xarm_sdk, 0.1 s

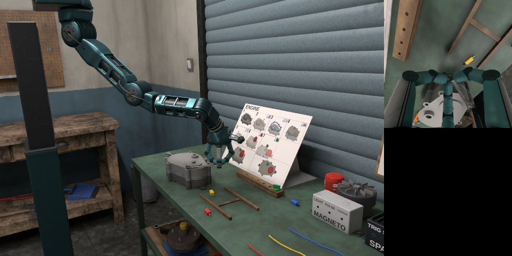R 481 -377 94, 1 5 -100, -100 4 0, 9, tips 0 -11 136, 17 10 136, -7 4 137. Base. Camera -110 -1333 520, 44 87 -24, 89 -46 -5
arm.set_servo_cartesian([481.0, -376.6, 94.3, -179.8, 3.1, -92.1])
arm.set_gripper_position(51)
arm.move_thumb(0.0, -10.5, 135.6)
arm.move_index(17.0, 9.8, 136.1)
arm.move_middle(-7.0, 4.0, 136.7)
base.move(0.0, 0.0, 0.0)

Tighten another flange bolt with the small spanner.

arm.set_servo_cartesian([467.9, -393.4, 93.1, -180.0, 2.6, -99.6])
arm.set_gripper_position(0)
arm.move_thumb(1.0, 0.5, 127.5)
arm.move_index(-2.0, -4.2, 119.1)
arm.move_middle(11.0, -1.0, 118.7)
base.move(0.1, 0.0, 0.0)
